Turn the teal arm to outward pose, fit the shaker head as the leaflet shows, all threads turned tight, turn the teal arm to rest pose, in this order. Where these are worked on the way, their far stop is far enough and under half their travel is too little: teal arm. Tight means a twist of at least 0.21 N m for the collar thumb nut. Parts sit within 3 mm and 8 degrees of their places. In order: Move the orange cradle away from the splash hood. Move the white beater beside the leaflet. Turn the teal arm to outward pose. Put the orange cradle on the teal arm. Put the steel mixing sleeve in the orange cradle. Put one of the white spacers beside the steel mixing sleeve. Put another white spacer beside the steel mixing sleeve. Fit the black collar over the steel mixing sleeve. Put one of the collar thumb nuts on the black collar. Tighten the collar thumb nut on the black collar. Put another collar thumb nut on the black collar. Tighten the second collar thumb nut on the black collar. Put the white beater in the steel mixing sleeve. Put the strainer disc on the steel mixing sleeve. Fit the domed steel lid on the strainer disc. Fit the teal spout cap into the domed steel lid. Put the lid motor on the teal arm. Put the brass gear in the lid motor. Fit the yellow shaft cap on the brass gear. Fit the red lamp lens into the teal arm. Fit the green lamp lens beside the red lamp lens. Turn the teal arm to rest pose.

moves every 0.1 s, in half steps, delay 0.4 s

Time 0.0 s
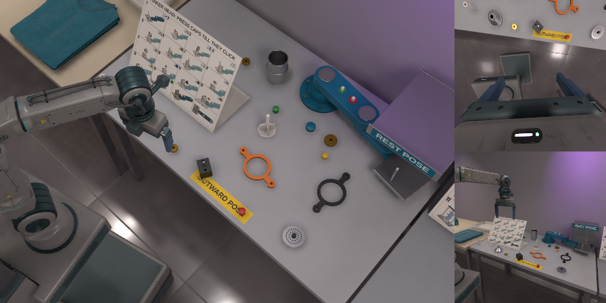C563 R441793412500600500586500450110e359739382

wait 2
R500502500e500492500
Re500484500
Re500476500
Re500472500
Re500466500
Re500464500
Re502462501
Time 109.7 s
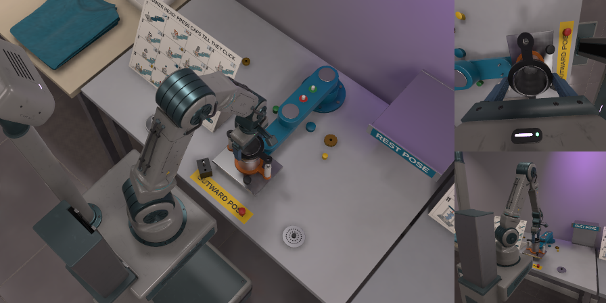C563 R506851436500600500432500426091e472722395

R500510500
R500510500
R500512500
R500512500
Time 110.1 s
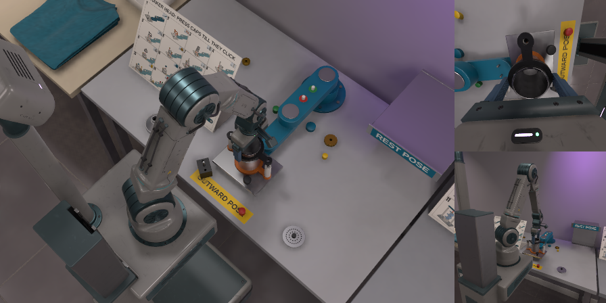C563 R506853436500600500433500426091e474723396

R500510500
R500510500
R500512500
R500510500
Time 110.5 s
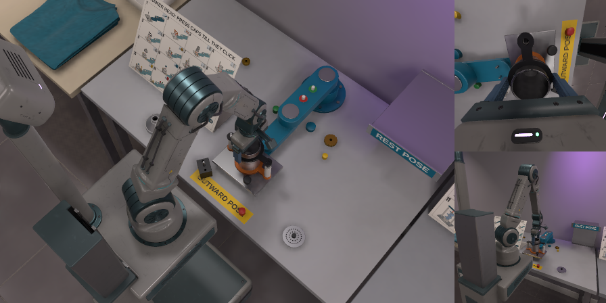C563 R506856436500600500432500426091e475724398

hold
R500500500
hold
hold
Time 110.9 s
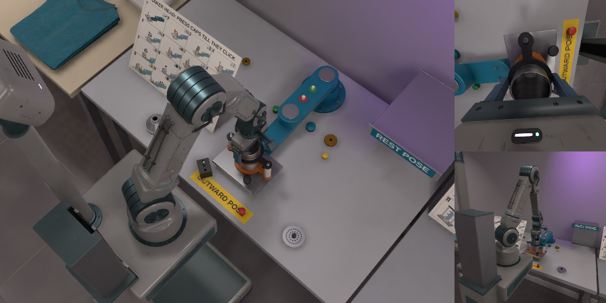C563 R506858436500600501433500426091e477725399

hold
hold
hold
R500500500500500500513
hold
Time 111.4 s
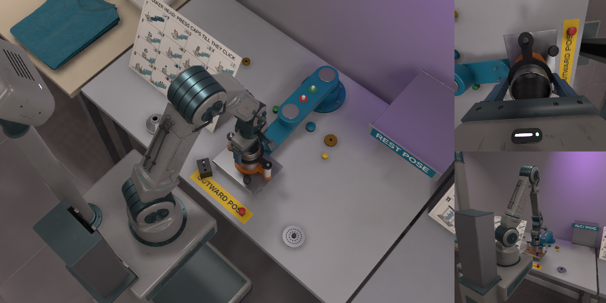C563 R506858436500600500432500426091e477725399

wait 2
R500492500
R500474500
R500450500
R500422500500498500500
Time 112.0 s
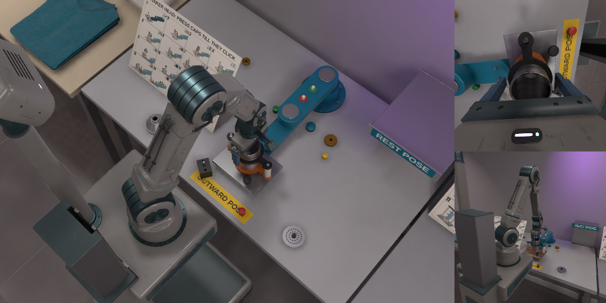C563 R506858436500600500432500426104e477725399

R503404507500494500500
R506400516498486499500
R511412526498478499500
R514434538497470498500
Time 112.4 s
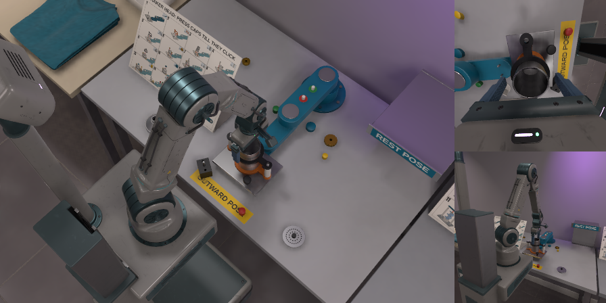C563 R506851436500600500433500426104e473723396

R517456544497466498500
R520476546497464498500
R520492546499462497500
R517502547499462497500
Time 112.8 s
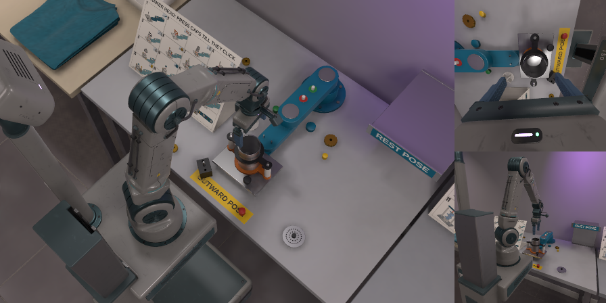C563 R507832439501600500440501420104e460718390

R517506544498466496460
R514510540499470497460
R516512539499470497461
R516512541500466496500
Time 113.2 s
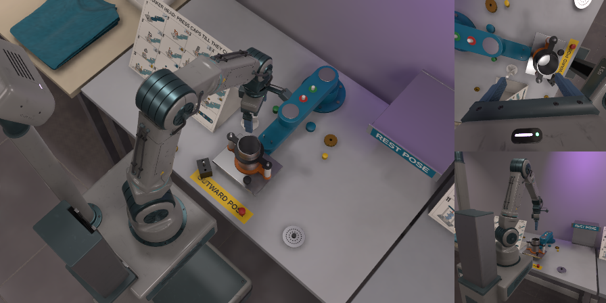C563 R511826450504600499467500406104e462719392

R514514545500464496500
R513516546500464496500e536518518
R513516546500464496500
R513516546500462496500
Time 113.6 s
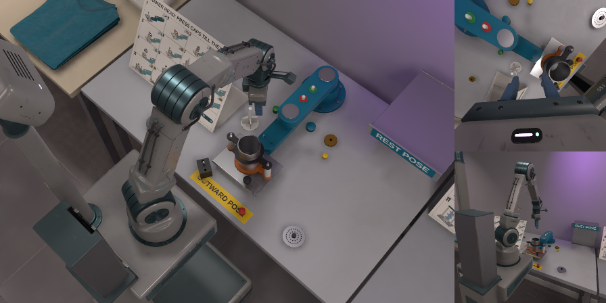C563 R514828459506600499490499400048e469722397

R509514549502462497500
R507516548502464497500
R507516548502464497500
R506514549502462497500
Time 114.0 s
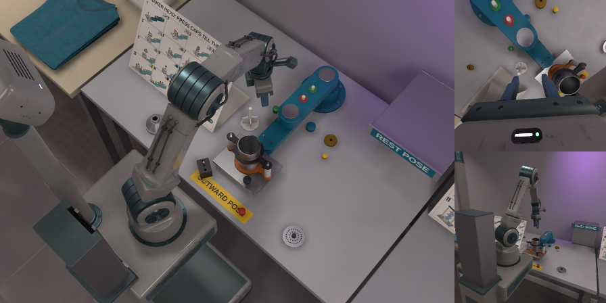C563 R517831469509600501518500402048e477725402

R505514548502462497500
R502516549502464497500
R500516548503464495500
R497516548503462495500
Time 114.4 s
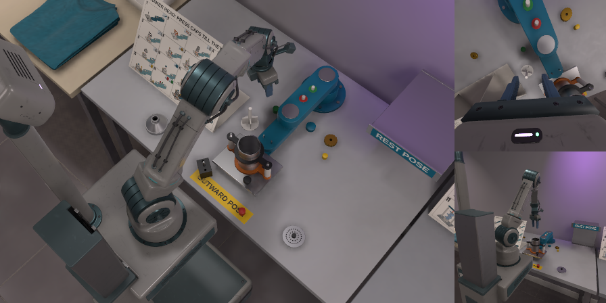C563 R518834478511599505541500409048e482730407

R497514548504462498500
R497516548504464498500
R496516547504464498500
R492514549504462498500e530532517
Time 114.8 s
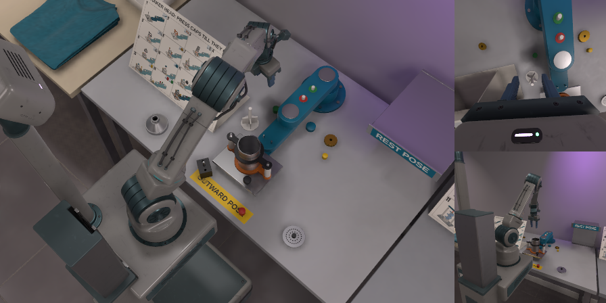C563 R519838489512599509565500424048e487735412

R490514548504462498500
R490516548504464498500
R487516549503464499500
R487516549504462500500
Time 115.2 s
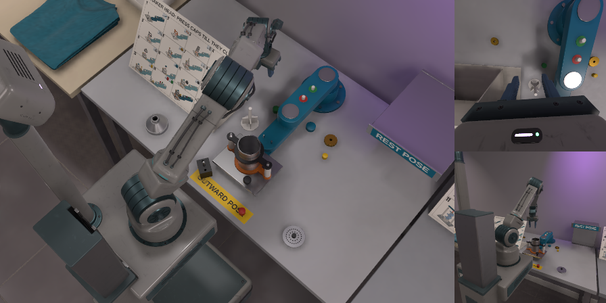C563 R517841501510598515585500448048e492740416

R487518549506462499500
R486522548506464499500
R481526552504464500500
R484534554504464500500
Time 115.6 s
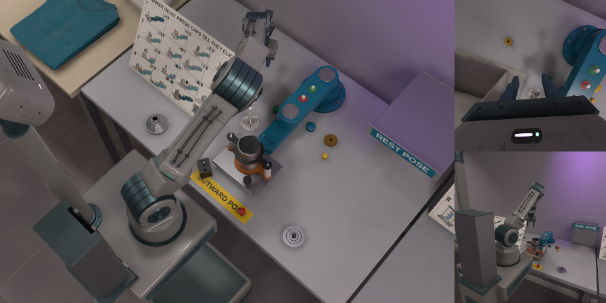C563 R515845511506598520596500473048e498748421

R484542554504464500500
R484554551504468500500
R483562549504472500500
R486566543503478499500
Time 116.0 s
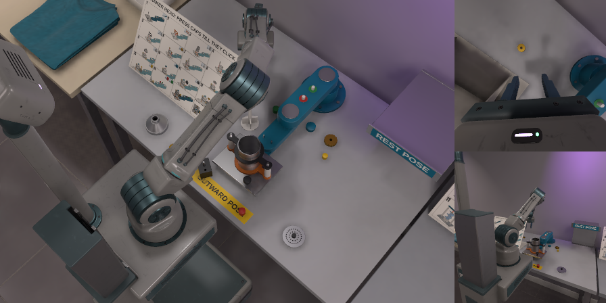C563 R512849521500597523600500497048e502756427

R488564537503484499500
R490562530503490499500e503556528
R493556522
R496542514500498500500
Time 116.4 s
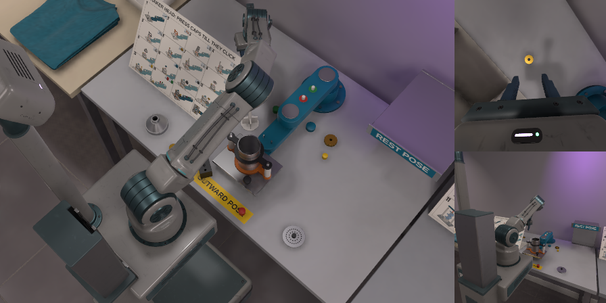C563 R508860532494597525598500522048e505770436

R497524508
R499510502
hold
hold
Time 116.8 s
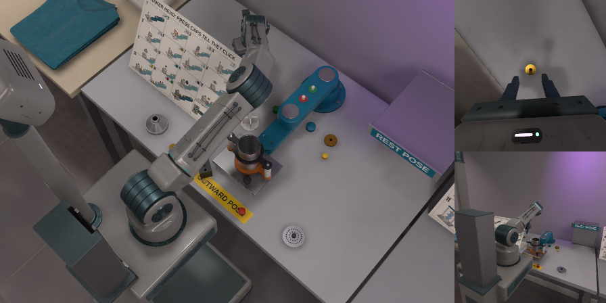C563 R506875539492596526595500530048e505782443

R501514503
R501528506
R499540509
R498542511
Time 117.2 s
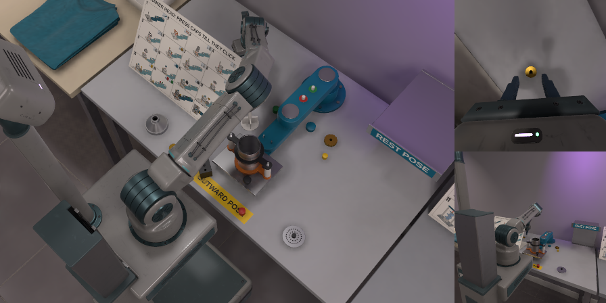C563 R505877539492596526595500530048e505785444

R496534509
R498524506
hold
hold
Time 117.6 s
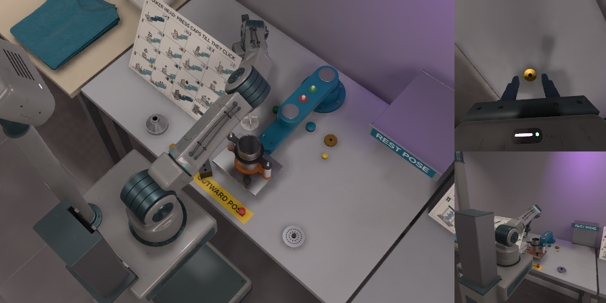C563 R505883541492596526595500530048e504789446

R500500500501500498460
R500500500501500498460
R500500500500500500464
hold
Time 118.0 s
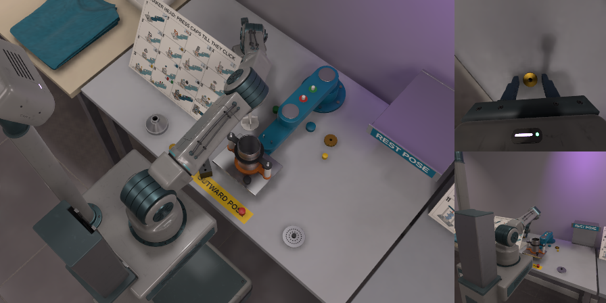C563 R505887542492596526595500530048e503793448

hold
hold
R502490497
R503478492
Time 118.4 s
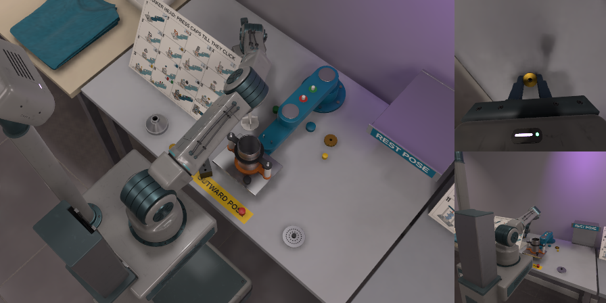C563 R505887542492596526595500530027e503792448

R505462484
R509456475
R523452450502498501500e530452450
R533452426501496503500e540448431
R543456411499496502500e541448422
